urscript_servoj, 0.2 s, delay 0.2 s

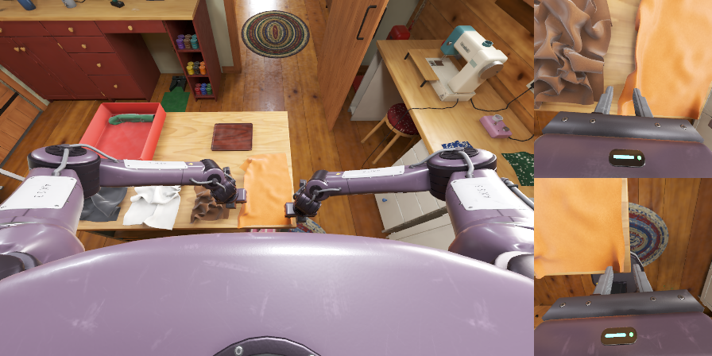R joints 59 34 -114 96 -44 -31 142, 325 -116 67, 8 6 -99, 3 -100 -5, 36. L joints 60 35 -111 93 -43 -31 141, 382 128 79, 17 -5 -98, 3 -100 6, 36. Torso joints 945. Base. Head 0 63. Camera 95 0 839, 46 0 -89, 0 -100 0
servoj([1.0281, 0.5907, -1.9865, 1.6753, -0.7696, -0.5394, 2.4869]) # right
rq_move(171) # right
servoj([1.0538, 0.6119, -1.9358, 1.6177, -0.7476, -0.5394, 2.4665]) # left
rq_move(173) # left
set_torso([0.945])
set_base([0.000, 0.000, 0.0000])
set_head([-0.0006, 1.0995])

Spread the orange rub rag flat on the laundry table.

servoj([1.0409, 0.6056, -1.9831, 1.6888, -0.7801, -0.5327, 2.4871]) # right
servoj([1.0892, 0.5807, -1.9208, 1.4815, -0.6885, -0.4741, 2.3770]) # left
set_base([0.000, 0.000, 0.0002])
set_head([0.0004, 1.0993])
